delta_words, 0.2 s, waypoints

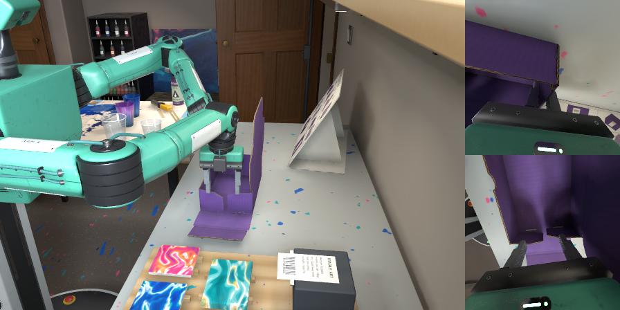R -36 518 921, 0 100 4, 99 0 -11, 69. L 8 550 1142, 54 84 -8, 13 1 99, 14. Base. Camera 598, -1 41 91, 100 2 0

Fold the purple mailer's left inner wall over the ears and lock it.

R left 1 down 13 tipaway 0 open 1 L right 1 down 24 away 3 ccw 1 tipright 1 close 10 B501501500
